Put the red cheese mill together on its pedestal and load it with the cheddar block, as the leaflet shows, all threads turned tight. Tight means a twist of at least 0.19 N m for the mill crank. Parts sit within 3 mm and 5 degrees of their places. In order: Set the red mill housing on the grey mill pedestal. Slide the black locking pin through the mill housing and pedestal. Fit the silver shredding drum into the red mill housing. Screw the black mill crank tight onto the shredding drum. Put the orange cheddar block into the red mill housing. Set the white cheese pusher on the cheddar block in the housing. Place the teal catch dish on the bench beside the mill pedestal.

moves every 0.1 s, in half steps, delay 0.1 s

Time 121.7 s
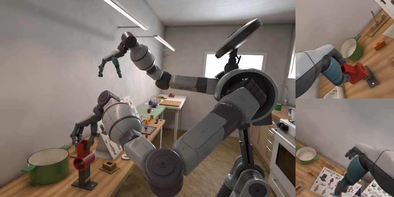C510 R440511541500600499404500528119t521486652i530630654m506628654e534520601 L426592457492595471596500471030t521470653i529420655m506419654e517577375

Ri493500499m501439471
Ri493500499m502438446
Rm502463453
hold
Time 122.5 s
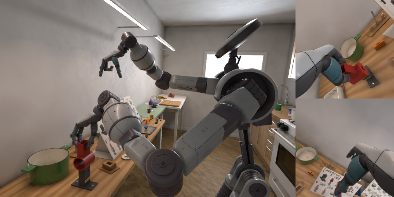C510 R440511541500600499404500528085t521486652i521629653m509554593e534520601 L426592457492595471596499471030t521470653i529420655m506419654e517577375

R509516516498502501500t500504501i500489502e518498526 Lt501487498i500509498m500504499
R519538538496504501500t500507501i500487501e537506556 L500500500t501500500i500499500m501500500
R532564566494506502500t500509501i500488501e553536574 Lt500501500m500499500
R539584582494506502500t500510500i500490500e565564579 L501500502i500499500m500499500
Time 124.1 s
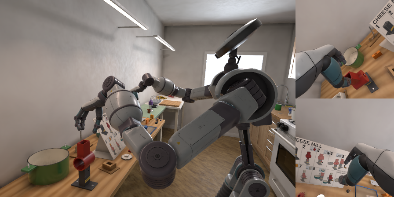C510 R470575602490598484411499546032t521521653i522592654m509554593e597554646 L431571467485597479592506462059t521482653i530402655m506402654e512572379

R543598583495508504500 L572456589526530511500
R541598582495510504500 L574468595527530513500
R538602581493510504500 L576480597526532511500
R537602579493508504500 L576484597526532511500e514536513
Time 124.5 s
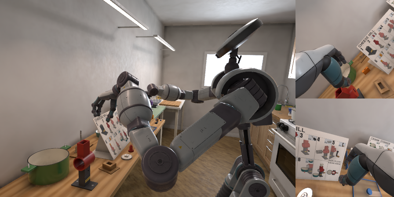C510 R480599622487597480415499553031t522522653i522593655m509554593e621556650 L448561490473596505578525443059t521482653i530402655m506402654e515578381

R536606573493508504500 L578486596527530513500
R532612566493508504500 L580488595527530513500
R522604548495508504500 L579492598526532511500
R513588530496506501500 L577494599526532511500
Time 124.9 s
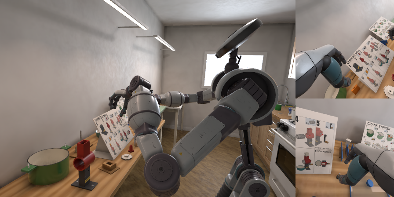C510 R487619635483596476418500557031t522522653i522593655m509554593e630557651 L462558508468591526563541435059t521482653i530402655m506402654e517584384

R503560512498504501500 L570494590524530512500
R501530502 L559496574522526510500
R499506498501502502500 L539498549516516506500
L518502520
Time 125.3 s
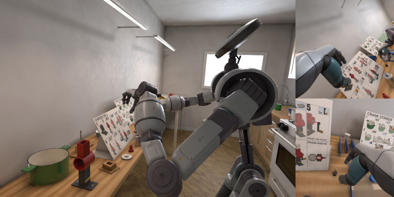C510 R487630637482595475419500559031t522522653i522593655m509554593e632561650 L476556527468583546546556431059t521482653i530402655m506402654e520594391

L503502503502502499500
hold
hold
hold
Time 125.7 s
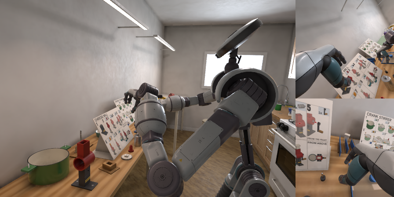C510 R487630637482595475419500559031t522522653i522593655m509554593e632561650 L477556528468582548545557432059t521482653i530402655m506402654e521595393

hold
R504482493500514500500
R508466483500528500500
R514452469500542500500
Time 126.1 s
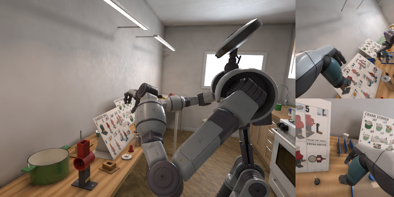C510 R488626635479595477426500567031t522522653i522593655m509554593e633561650 L477556528468582548545557432059t521482653i530402655m506402654e521595393

R520452455499550498500
R524466441499554498500
R525490434502556499500
R523522441502556499500e452564470
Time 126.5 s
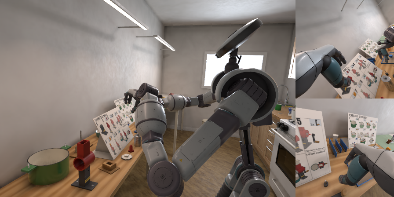C510 R493619624472595486456500590031t522522653i522593655m509554593e629568647 L477556528468582548545557432059t521482653i530402655m506402654e521595392

R515544452499554498500e445570462
R509552466499546498500e449568461
R503544480501536498500e458554464
R502532491501522498500
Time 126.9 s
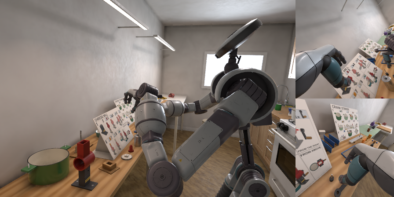C510 R495628618469595495486501599031t522522653i522593655m509554593e622578641 L477556528468582548545557432059t521482653i530402655m506402654e521595393

R499512496502510499500
hold
hold
hold
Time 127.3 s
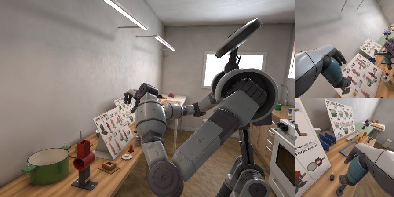C510 R495630617469595498493500600031t522522653i522593655m509554593e618583638 L477556528468582548545557432059t521482653i530402655m506402654e521595393

hold
R490502486t500501500i500499500
R480504473t500504500i501495500
R473514466t500504500
R474522468t499504500i500496500
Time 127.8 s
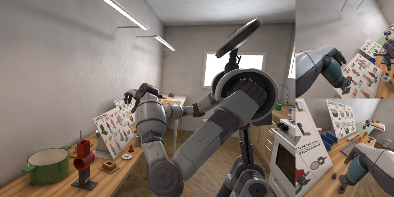C510 R492631613469595498493500600027t522525653i522590655m509554593e614586635 L477556528468582548545557432059t521482653i530402655m506402654e521595393

R479530479t500504500i500496500
R483532492i500496500e484512488
R489532497t500504500i500496500
R491530498t500504500i501496500
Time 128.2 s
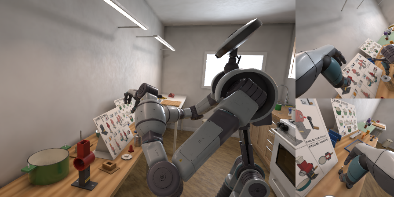C510 R488637610469595498493500600021t522528653i523586655m509554593e611589632 L477556528468582548545557432059t521482653i530402655m506402654e521595393

R491526498t500504500i501496500
R494518500t500504500i501496500
R498510501t500504500i500496500
Rt500504500i500496500
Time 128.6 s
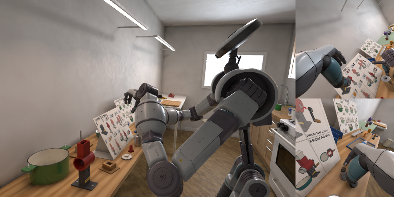C510 R486643609469595498493500600014t522533653i524580655m509554593e610592630 L477556528468582548545557432059t521482653i530402655m506402654e521595393

Rt500504500i500496500
Rt499504500i500496500
Rt499504500i500496500
Rt500500499i500499500
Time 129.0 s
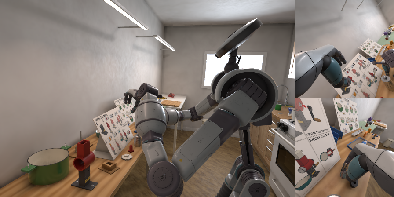C510 R487643610469595498493500600007t521538653i524576655m509554593e610592630 L477556528468582548545557432059t521482653i530402655m506402654e521595393

Rt501505498i501495498m500500499
Rt502510497i502490497m500499496
R498492501t502514497i502487496
R500480500i502488496m500500496
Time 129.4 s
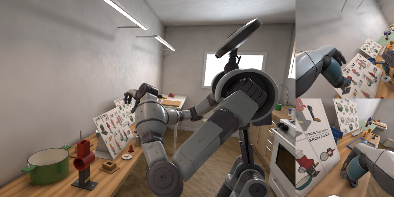C510 R487643610469595498493500600005t521539652i524574654m509554590e610592631 L477556528468582548545557432059t521482653i530402655m506402654e521595393

R500466500m500500496
R500460500i502488496m500500496e492484509
R500472500m500500496
Rm500500496
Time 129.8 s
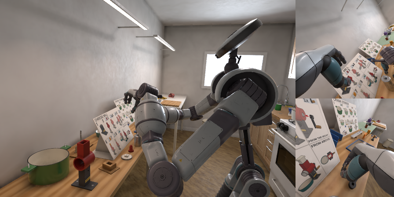C510 R486636609469595498493500600004t521540653i524574654m509554586e609590632 L477556528468582548545557432059t521482653i530402655m506402654e521595393

hold
Rm500500496
hold
Lt500503501i499495501m500505498
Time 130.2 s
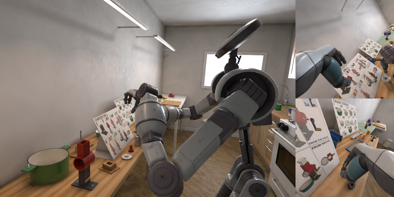C510 R486635609469595498493500600004t521539653i524574654m509554581e609589632 L477556528468582548545557432059t521482653i530402655m506402654e521595393

Rm500502499 Lt500513502i496485502m500525485
Lt501522501i494476500m502540462
Lt500526498i493477497m502533451
Lt500519497i495485496m502516462
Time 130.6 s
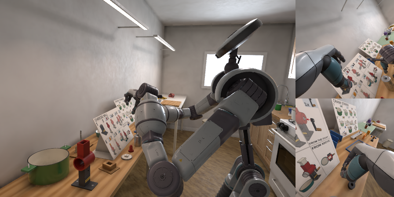C510 R486635609469595498493500600005t521540653i524574654m509556579e609589632 L477556528468582548545557432070t521500655i525380656m507438626e521595393

Lm501504478
Lm501501490
hold
R500494500498500501500 L501502502501500498500t500499501i500502501
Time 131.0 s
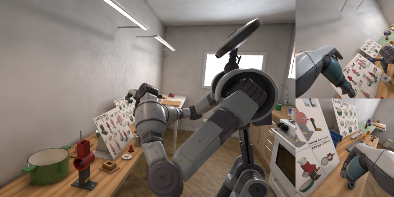C510 R486635609469595498493500600005t521540653i524574654m509556579e609589632 L477556528468582548545557432085t521514652i521370653m509446594e521595393

R500470500487498506500 L503512510510496491500t500495502i500505502
R501442498472496510500 L505526517520494484500t500492502i500508502
R503416482459494516500e540470530 L510542528531490476500t500490501i500510501
R504402465450492521500e544468531 L513550536538488472500t500489500i500509500
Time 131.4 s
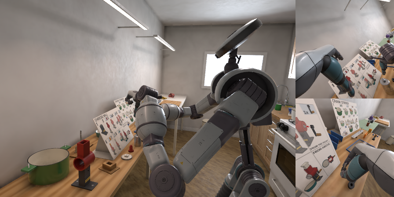C510 R486627608464592485491513599005t521540653i524574654m509556579e614585636 L478560531474579555552560439075t521508653i522380656m509446593e528605396

R504400449446490522500 L516554539541488469500i500507499
R502406437446488522500 L514552540540486467500i500507499
R500412429445488524500 L512554540540486467500t500498499i500509500
R499416425445490524500 L510554543540486467500t500494500i500510500
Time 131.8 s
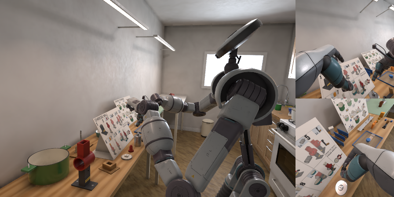C510 R486608597454576454482542589005t521540653i524574654m509556579e620583639 L481568539485567573569560459060t522498654i522389655m509446593e543620404

R500420421444490523500e527514494 L510552547540486467500t500491500i500510500
R500424421446490522500t503513496m500500499 L506546550539486470500t500490500i500510500e602552579
R499436432452492520500 L505536544532488474500t500490500i500505500e573532556
R499452446463492515500 L502526537525490480500t500490500i500505500e547520539
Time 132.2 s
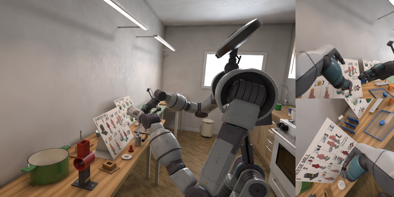C510 R486587577447540425465571562005t522540653i524574654m509556579e626587636 L483579550491543590587548486043t521488654i522403655m509446593e569635423

R497470468478494511500 L498512523518494489500t500497500i500501500e522508519
R497490484489498505500 L498506509t500496499i501509499m500500498e505502503
L499500502t500501500i500502500m499500500e497498497
L500502500499500498500t500497500e498500499
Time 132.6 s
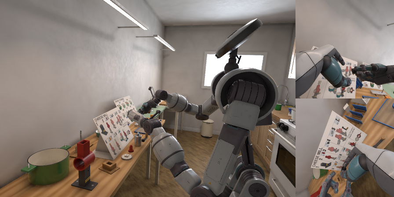C510 R485581571448526419459576551005t522540653i524574654m509556578e627590635 L483581554491534594590542493035t522482653i522407655m509446593e572636425

Lt500495500i500502500
Lt501486498i502512498m500500497
L501496502t500499500i500502500m501500500
L503488503501502502500t499500500i500501500
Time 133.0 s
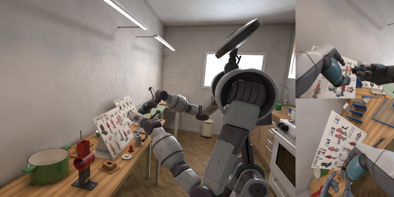C510 R485582571448525419459576550005t522540653i524574654m509556578e627590635 L483581554491534594591542493021t522472652i523415654m508446591e571636425

L505480509499504504500t499499501i499501501
L505480517499506502500e471490500
L503488524501506502500t500495500i500504500e463488496
L500498527t500494500i501505500e468490497
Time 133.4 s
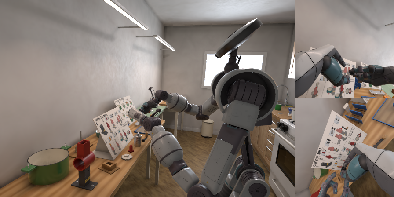C510 R485582571448525419459576550005t522540653i524574654m509556578e627590635 L484578556493535594590543491022t521473653i522415655m509446593e568635425

L499506525t500495500i501505500e480492502
L498504523t500495500i500505500e485494504
L500506521t500496500i500505500e487494504
L499510517t500496500i500505500e487496500
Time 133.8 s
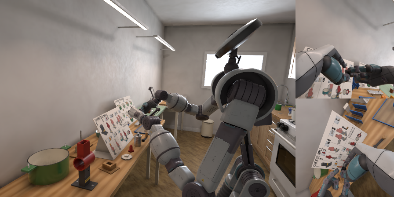C510 R485582571448525419459576550005t522540653i524574654m509556578e627590635 L484578562494534594589544489012t521466653i523421655m509446593e562633425

L500502513t500495500i501505500e485494498
L500502506t500495500i501505500
Lt500499500i500501500
Lt501494498i501506498m499500499
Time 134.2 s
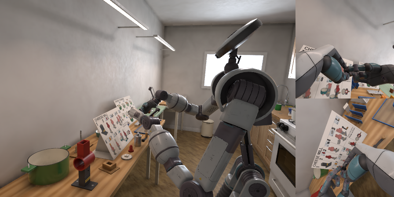C510 R485582571447525419459576550005t522540653i524575654m509556578e627590635 L484579564494534594589544489006t521463654i524426655m509446593e560632425

Lt501489496i502511496m500501496
Lt501486496i502514495
Lm500500496
Lt501486497m500500496
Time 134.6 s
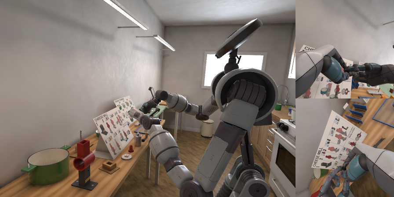C510 R485582571447525419459576550005t522540653i524575654m509556578e627590635 L484579565494534594589544489004t522462653i524427655m509447589e560632425

Lm500500496
Lm500500496
hold
Rt504512497 Lm500500496
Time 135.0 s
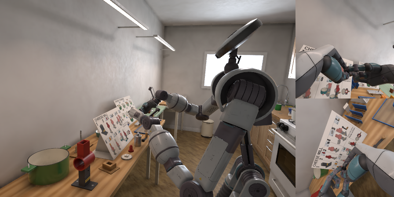C510 R485582571447525419459576550005t522540653i524575654m509556578e627590635 L484579564494534594589544489004t521461653i524427655m509446584e560632425

hold
Rt503509498i501491497
Rt500503499i500497499 Lm500499498
R502500501t499500500i500501500
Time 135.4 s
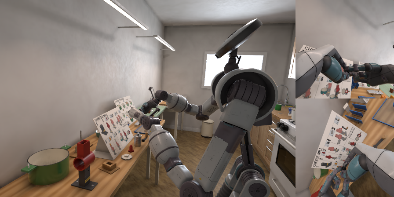C510 R485582571447525419459576550005t522540653i524575654m509556578e627590635 L484579564494534594589544489004t521461653i524427655m509446581e560632425

Rt500499500
Lt502486496m500499499
Rt500499500i500501500
Rt501497500i500502500
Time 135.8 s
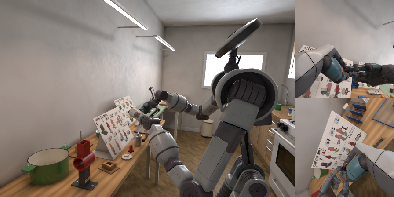C510 R486582571448525419459576550008t521538653i524577655m509556578e627590635 L484579565494534594589544489005t521461653i524427655m509445579e560632425

Rt500493500i499508500m500499504
R501498504t500490500i498511500m500498508 L499502498
R508496512m500499510 L496506485
R514494521t500495500m500500509 L489514468499498498500
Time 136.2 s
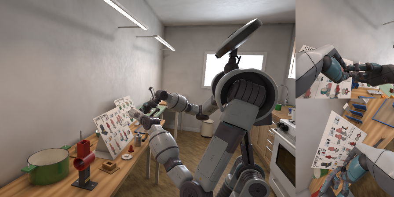C510 R486581572448525419459576550020t521530653i523586655m509554584e628589635 L483579564494534594589544489005t521461653i524427655m509444579e560632424

R521490529 L482528439501490489500
R526488538500498500500 L479540412504482478500
R532494539508490500500m499500502 L480546395507474467500e591526478
R531504528519480501500 L482546387508468462500
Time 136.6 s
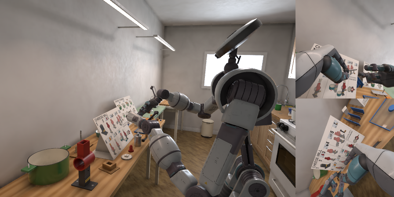C510 R490579579449526418458576550024t521527653i522589655m509554591e635583639 L479586549490533594594533498005t521461653i524427655m509444579e572635417

R509524487523474502500 L485548384507466460500
R483542442525472501500m500500501 L484550382505468461500e588516493
R468550418528470502500 L484550380505468461500e560504470
R463546415530470502500 L481546378507466460500e549500467
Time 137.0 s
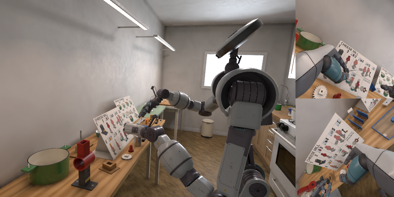C510 R492586573464540416448566554024t521527653i522589655m508554593e628584638 L475596524478533592598505521005t521461653i524427655m509444579e590638413

R465544416528472502500 L486546379507466460500e547502482
R466544418528472502500 L488544381507466458500e544502495
R466546420528472502500 L487544383507466458500e534502501
R462542419528472502500 L484542382505468461500t504486496
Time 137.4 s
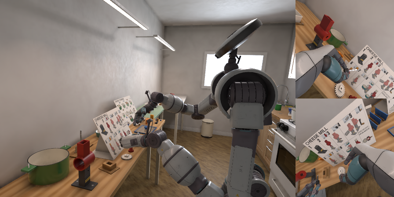C510 R485597556482557420435554553024t521527653i522589655m508554593e609590631 L471606498467535587587475543005t521461653i524427655m509444579e600639410

R461550418527472500500 L482550380505468459500
R459544416528470502500 L478544381507466458500
R458546421528470502500 L474542383507466458500e481500499
R455548424528472502500 L470544384505468459500
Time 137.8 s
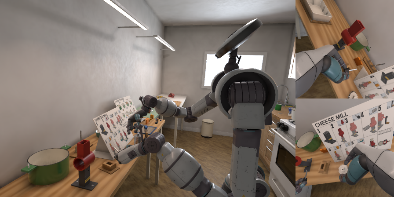C510 R478606541496570429424544548024t521527653i522589655m508554593e595593624 L468615476459541582567453557005t522461653i524427655m509444579e601639411

R450550427528472502500 L457542389505468459500
R447548432528472502500 L446540399505468461500
R451544446523476502500 L435528434504472465500e412490511
R460534462517482501500 L433516470502478472500
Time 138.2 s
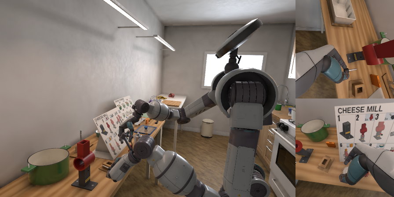C510 R467618524510584447413533537024t521527653i522589655m508554593e573593610 L457625450454550573532432566005t522461653i524427655m509444579e587638412

R476520482509490502500 L454504493499488484500
R490510495505496503500 L482502501498494492500
hold
L501496502
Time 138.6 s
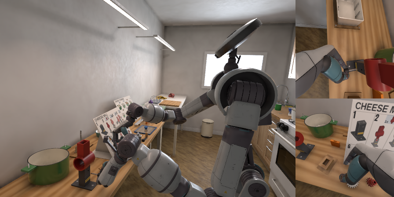C510 R462623521513588454411530533024t521527653i522589655m508554593e569593607 L449627448454555570519429568005t522461653i524427655m509444579e578636414

hold
hold
hold
hold
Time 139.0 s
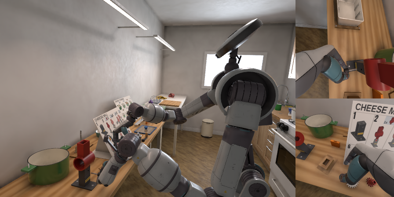C510 R463623521513588454411530533024t521527653i522589655m508554593e569593607 L449627448454555570519429568005t522461653i524427655m509444579e578636414

hold
R501498502
hold
hold
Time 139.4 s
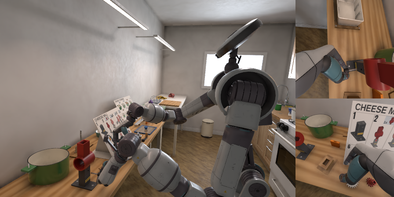C510 R463622521513588454411530533024t521527653i522589655m508554593e569593607 L449627448454555570519430568005t522461653i524427655m509444579e578636414

L501500502
hold
L496498501502500501500
L488496503504500505500
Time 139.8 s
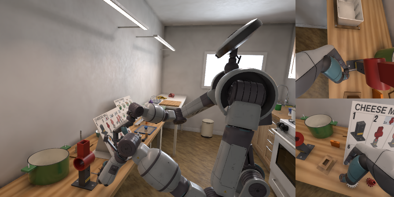C510 R463622521513588454411530533024t521527653i522589655m508554593e569593607 L449626449454554570519429568005t522461653i524427655m509444579e578636415

L483496507502500506500
L483496507500500506500
L485496506
L488498503
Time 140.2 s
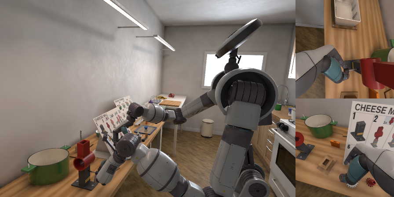C510 R463622521513588454411530533024t521527653i522589655m508554593e569593607 L445626450452552570522430567005t522461653i524427655m509444579e577636416

L492500502
hold
L498500501
hold
hold
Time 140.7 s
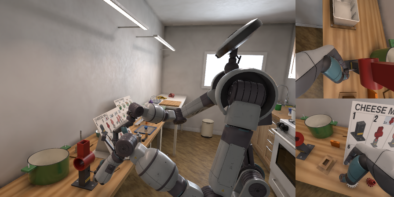C510 R463622521513588454411530533024t521527653i522589655m508554593e569593607 L444625451451552570522430567005t522461653i524427655m509444579e576636416

hold
L485500504
L469500509
L462498511
L465500510
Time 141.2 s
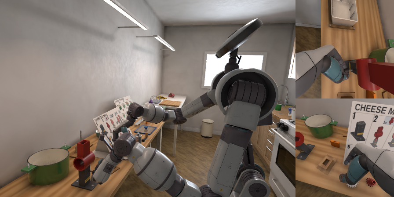C510 R463622521512588454411530533024t521527653i522589655m508554593e569593607 L441625451451552570522429567005t522461653i524427655m509444579e573635417

L479500506
R502500499
hold
hold
